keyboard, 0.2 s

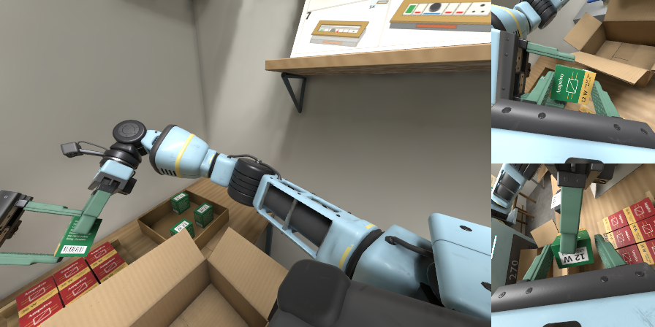R -308 241 224, -15 56 -82, -74 49 47, 71. L -319 240 204, 87 44 24, -9 61 -79, 62. Base. Camera 469, 0 44 90, 100 0 0

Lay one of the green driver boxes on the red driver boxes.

R> r5 w7 L> a5 r5 s3 x10
